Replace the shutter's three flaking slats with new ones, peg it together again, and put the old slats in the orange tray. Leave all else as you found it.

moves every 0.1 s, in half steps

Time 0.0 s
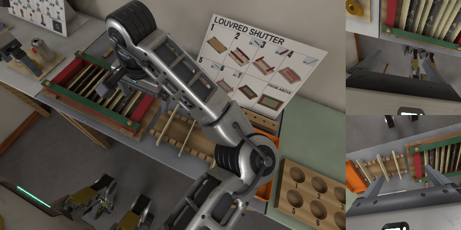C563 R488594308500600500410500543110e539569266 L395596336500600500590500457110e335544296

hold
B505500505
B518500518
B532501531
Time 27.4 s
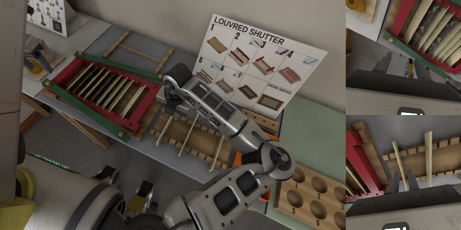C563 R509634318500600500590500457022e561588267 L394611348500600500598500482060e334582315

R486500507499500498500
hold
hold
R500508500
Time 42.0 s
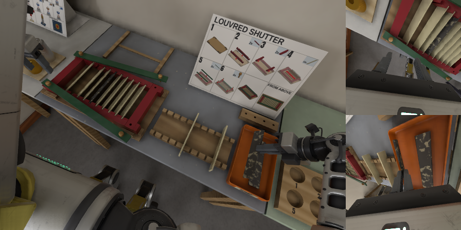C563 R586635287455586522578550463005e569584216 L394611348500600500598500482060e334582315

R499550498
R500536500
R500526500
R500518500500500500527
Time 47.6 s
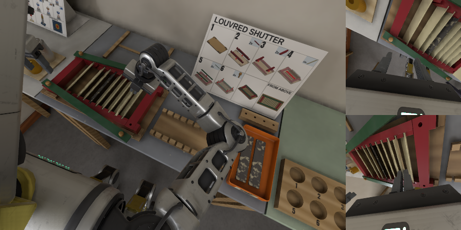C563 R469626341458589516581545462005e543600285 L394611348500600500598500482060e334582315

R400506555509500522500
R400508555509500522500
R400508555511500522500
R400508555511500522500
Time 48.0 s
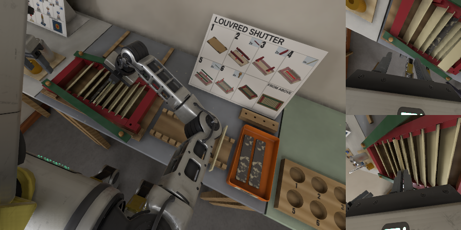C563 R447627353444580521572560466005e528604294 L394611348500600500598500482060e334582315

R405510555511500522500
R418518547508500516500
R435524536505500511500
R457524525
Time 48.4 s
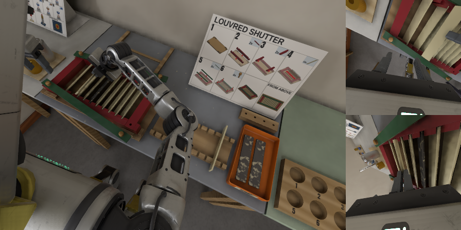C563 R428630363434571524565570469005e513607298 L394611348500600500598500482060e334582315

R476522514504502503500
R490512507
R499504503500500500500
hold
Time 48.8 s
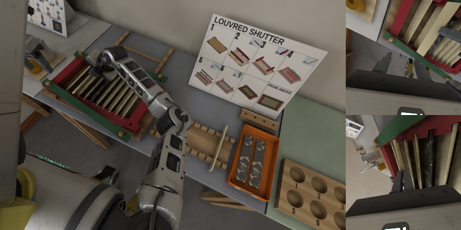C563 R425633365434570525564571469005e509608298 L394611348500600500598500482060e334582315

hold
R493506499
R488512499499500498500
R487512502
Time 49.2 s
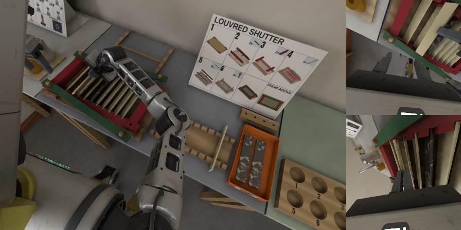C563 R424635365434571525564570469005e508608298 L394611348500600500598500482060e334582315

R491510504
R495508507
R496508506
R495510507500502500500
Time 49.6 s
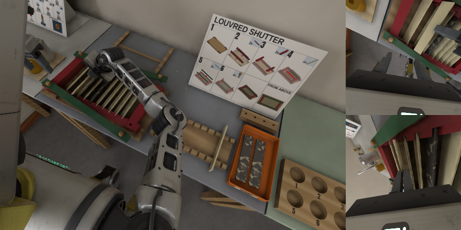C563 R422636366434571525564570470005e506608299 L394611348500600500598500482060e334582315

R491512504502502499500
R487514504504504498500
R485518505505506496500
R480520505505506496500
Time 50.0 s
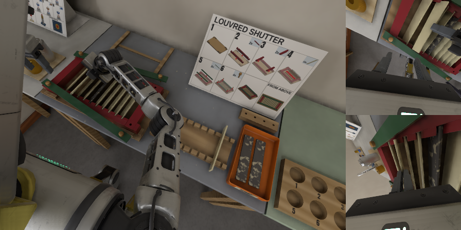C563 R419639367435571528564570469005e503609299 L394611347500600500598500482060e334582315

R478522506505504497500
R481522507
R485518505
R488516503
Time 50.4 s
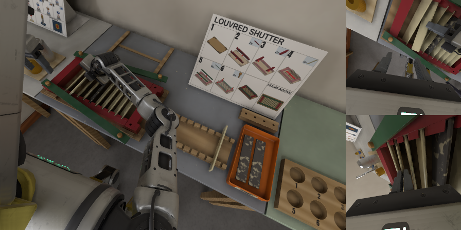C563 R417641368436571530563571469005e500609299 L394611347500600500598500482060e334582315

R487518504
R487520504
hold
hold
R496510500
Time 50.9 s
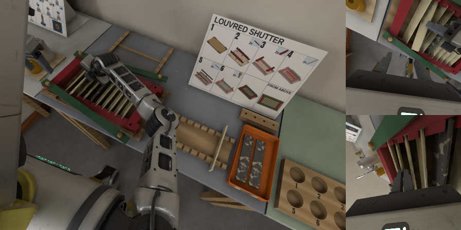C563 R417642368436570531563571469005e500609299 L394611347500600500598500482060e334582315

R505500496
R521480488
R537460480
R545450478
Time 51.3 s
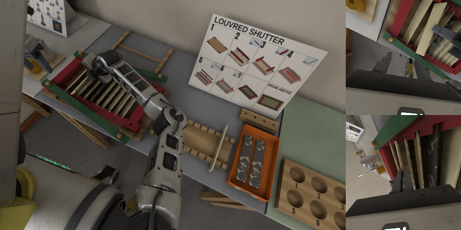C563 R422636365437571531564571469005e506609298 L394611347500600500598500482060e334582315

R547452477499500498500
R550456475497500495500
R556462473492498488500
R566472470488498479500
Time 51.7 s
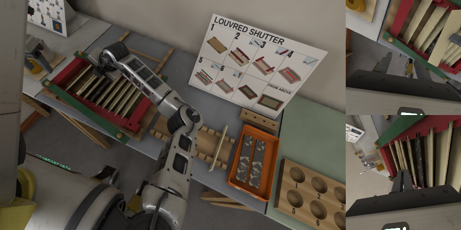C563 R434627360441576528569565467005e517605298 L394611348500600500598500482060e334582315

R575480466487500473500
R582482462485500469500
R587482460483500466500
R587480460482500464500
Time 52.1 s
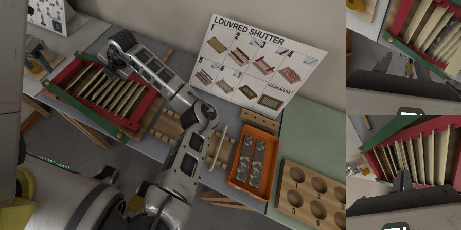C563 R452623351462590519581543461005e526596297 L394611348500600500598500482060e334582315

R586480458483500466500
R586480458483500466500
R587480460482500467500
R582480462482500469500e526456490
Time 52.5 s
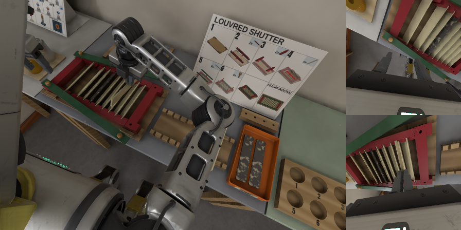C563 R471618342485599508589517457005e532587295 L394611348500600500598500482060e334582315

R572488465486498471500e526444490
R554506474489498478500e523452487
R535524485491500486500
R517536494
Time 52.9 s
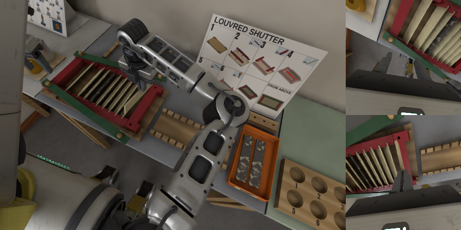C563 R482621337499600500590501457005e537578293 L394611347500600500598500482060e334582315

R505542497498500496500
R500544500
R498542501
R500536500
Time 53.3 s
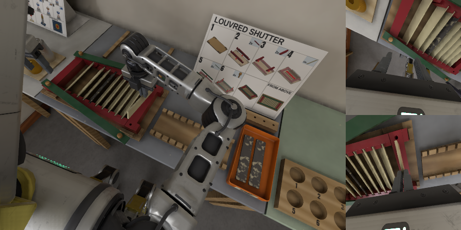C563 R482630337501600500590500457005e537583293 L394611348500600500598500482060e334582315

R500528500
R502522499
hold
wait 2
R500506500
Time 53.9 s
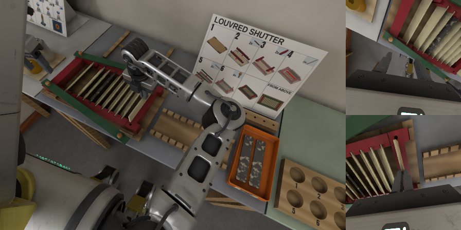C563 R482632337501600501590500457005e538585292 L394611347500600500598500482060e334582315

R500508500
R500512500
R500516500
R500516500
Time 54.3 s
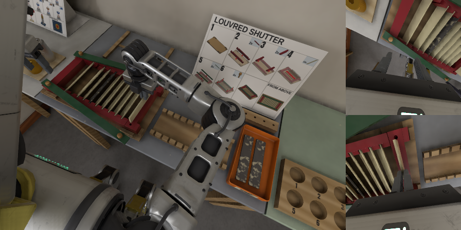C563 R482634337501600501590500457005e538585292 L394611347500600500598500482060e334582315

R502516499
R502518499
R501500502500500500500
R500500500
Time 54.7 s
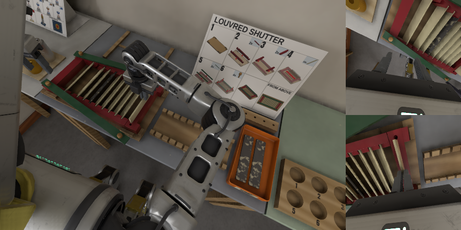C563 R482634337501600501590500457005e538585292 L394611347500600500598500482060e334582315

hold
hold
hold
R500502500498500501500
R500500500
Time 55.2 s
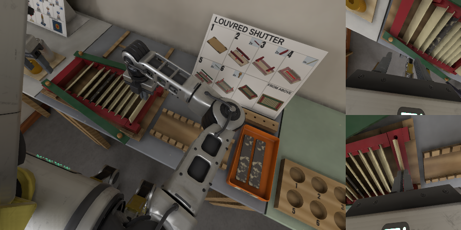C563 R482634337500600501590500457005e538585292 L394611347500600500598500482060e334582315

R502490499
R500476500
R492462506502500504500
R481458511502500508500
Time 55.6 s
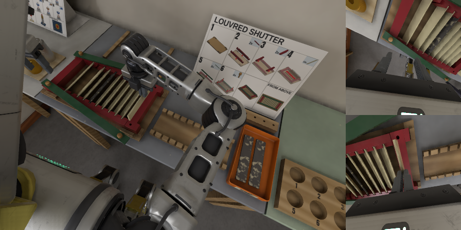C563 R481628338498600501590502457005e538583292 L394611347500600500598500482060e334582315

R460474519505500515500
R441494529510500524500
R426504536512500530500
R417508540514500533500
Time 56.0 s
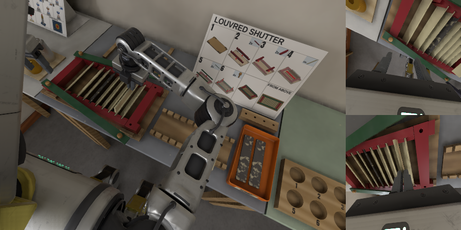C563 R467627345480598508588522458005e534585295 L394611348500600500598500482060e334582315

R412508543515500535500
R412506543515500535500
R414504542516498537500
R414504542516498537500
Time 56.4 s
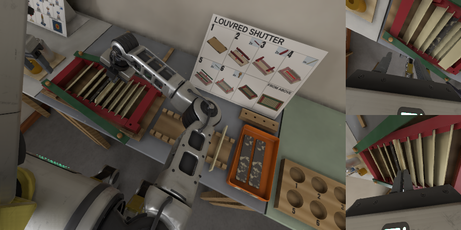C563 R447628354454587517579549463005e527593297 L394611348500600500598500482060e334582315

R415504541515500535500
R417506540514500533500
R424512537511500528500
R437520531508500521500
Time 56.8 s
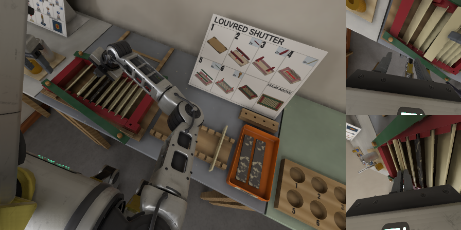C563 R430630362436573524566568468005e517601299 L394611348500600500598500482060e334582315

R455522522505500511500
R473520513
R487514504
R496506502
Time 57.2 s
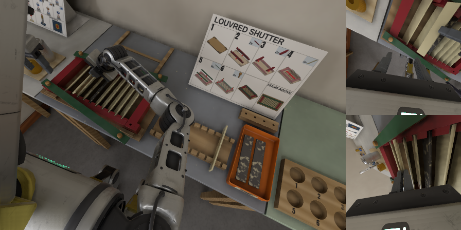C563 R425634365434571525564571469005e511604299 L394611348500600500598500482060e334582315

hold
hold
R494504501
R488508503502500499500
R488510503
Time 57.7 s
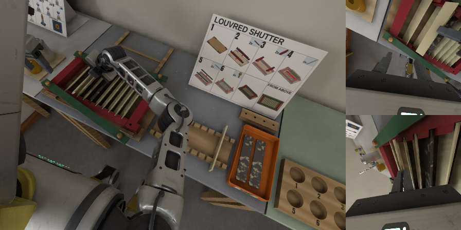C563 R423635365434571526564570469005e510604300 L394611348500600500598500482060e334582315

R491510504
R495508507
R495508509
R493510508
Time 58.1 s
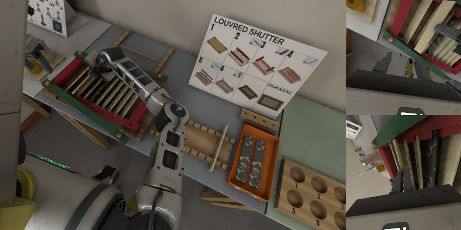C563 R422637367434571526564571469005e507604300 L394611348500600500598500482060e334582315

R491510504502502499500
R489512505504504498500
R485516505505506497500
R481518507505506497500
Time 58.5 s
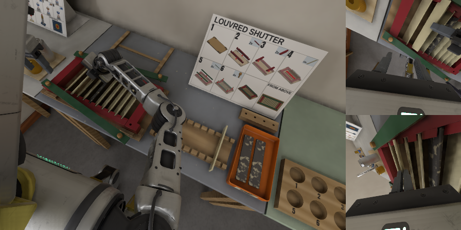C563 R419639368436571529564570470005e505605300 L394611347500600500598500482060e334582315

R481518507504504498500
R483518506
R487514504
R491510504
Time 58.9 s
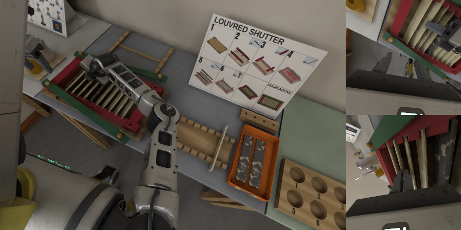C563 R416643369437571531564570469005e500606300 L394611348500600500598500482060e334582315

R493506504
hold
hold
hold
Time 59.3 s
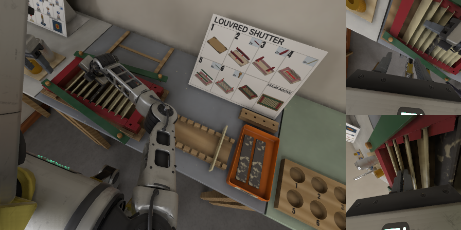C563 R415644370437571531564570470005e499606300 L394611348500600500598500482060e334582315

R500500500500500500514
R500500500500500500508
R502502499
hold
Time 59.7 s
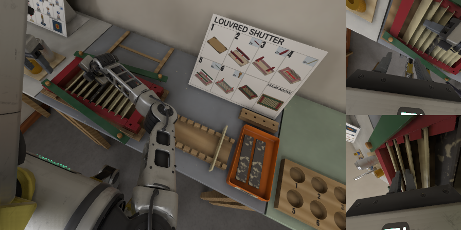C563 R415644370437571531564570470013e499606300 L394611348500600500598500482060e334582315

R504496498
R511488495
R525472488
R541456480
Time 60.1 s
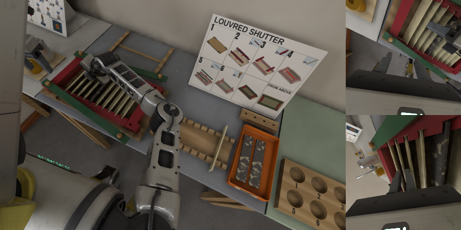C563 R419639368437571532564570470013e503605300 L394611348500600500598500482060e334582315

R559452471
R576462463
R584478462498500501500
R581492461499498503500
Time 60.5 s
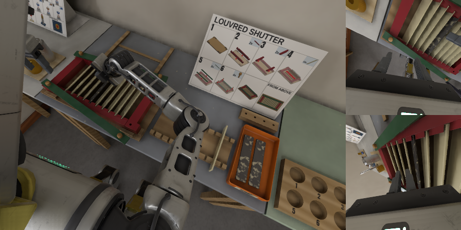C563 R435632360437571532564571469013e521604296 L394611348500600500598500482060e334582315

R567504465
R545512478498498501500
R520518490
R500520500
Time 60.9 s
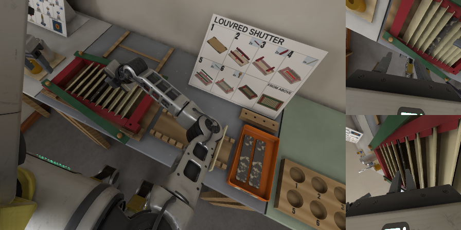C563 R443635356436570531564571470013e531607291 L394611348500600500598500482060e334582315

R493516504
R495508503
hold
hold
R495506503
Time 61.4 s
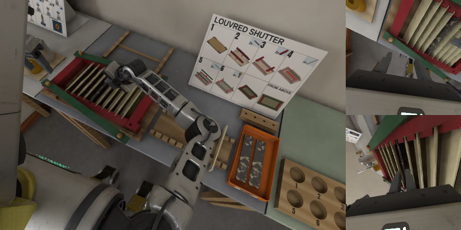C563 R442636356436570531564571470013e530607291 L394611348500600500598500482060e334582315

R487514506
R479522508
R477526511
R480522510
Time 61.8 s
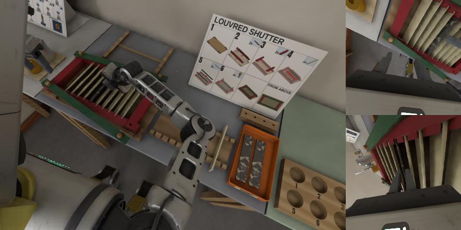C563 R438641358436571531564571470013e526609292 L394611348500600500598500482060e334582315

R487516506
R489512505
R491510504
hold
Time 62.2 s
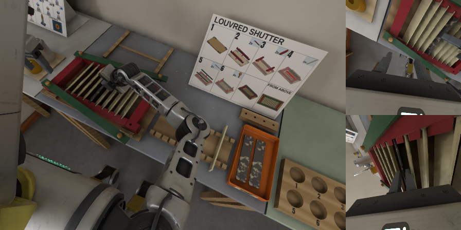C563 R436644359436571531564571470013e523610293 L394611348500600500598500482060e334582315

hold
R500500500500500500487
hold
hold
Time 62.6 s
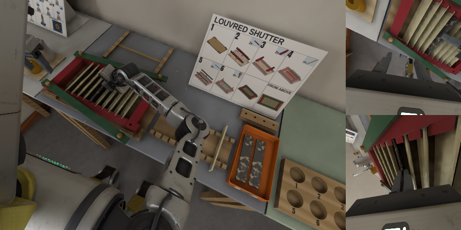C563 R436644359436570531564571470005e523610293 L394611347500600500598500482060e334582315

hold
R502498499
R507492496
R514482493
R527470487
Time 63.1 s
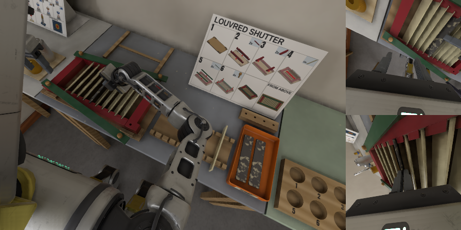C563 R438641358436571531564571470005e525610292 L394611348500600500598500482060e334582315

R540458483
R555446476
R568442467497500499500
R583456460496500497500
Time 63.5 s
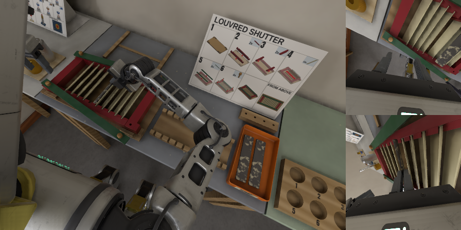C563 R451630352437571531564570469005e536605288 L394611348500600500598500482060e334582315

R592474455
R595484454498498496500
R595490454497498495500
R595490454496500495500
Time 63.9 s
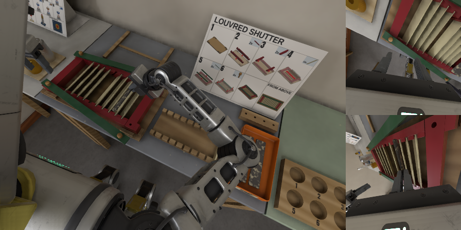C563 R472626341439573530566568468005e552602275 L394611348500600500598500482060e334582315

R595490454496500495500
R598492455497500495500
R597492453497498495500
R597492453496498495500
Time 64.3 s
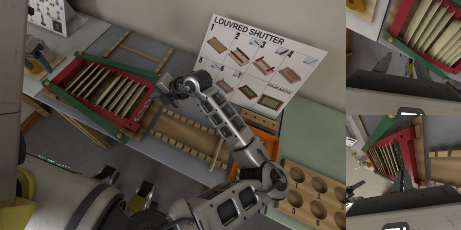C563 R494624331442576528569565467005e563599258 L394611348500600500598500482060e334582315

R598494455496500495500
R597498453497500495500
R597498453497500495500
R596498455497500495500
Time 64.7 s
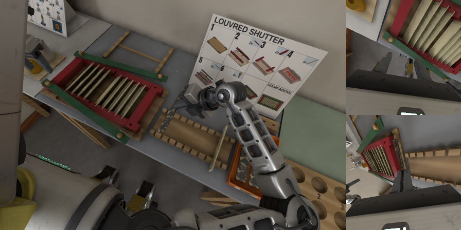C563 R516623321445579527571562466005e569594241 L394611347500600500598500482060e334582315

R595502454
R597502453496500495500
R598504455497500495500
R596506455497498495500
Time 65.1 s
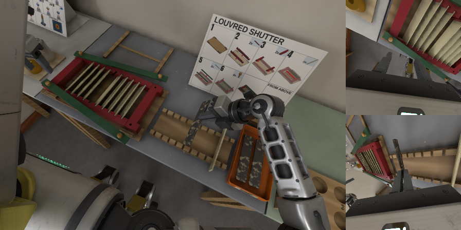C563 R537624310447581525573559465005e570589226 L394611348500600500598500482060e334582315

R597508453497500495500
R597508453497500495500
R595510454497500495500
R596510455497500495500
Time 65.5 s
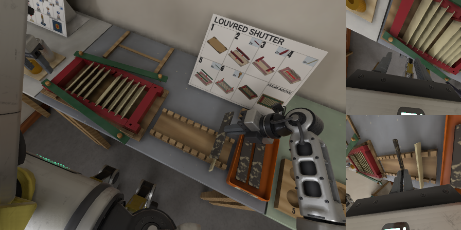C563 R559625300450583524575555464005e570584217 L394611348500600500598500482060e334582315

R595512454496500495500
R595512454496500495500
R594512454497500495500
R588510457497500495500
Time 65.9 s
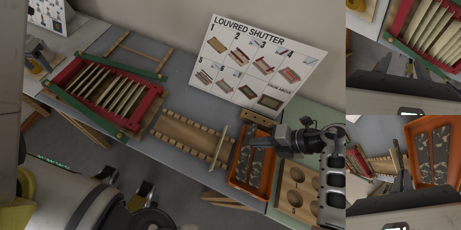C563 R580628289453585522577552463005e569583215 L394611348500600500598500482060e334582315

R577510462497500495500
R555508476
R533504486
R515502495
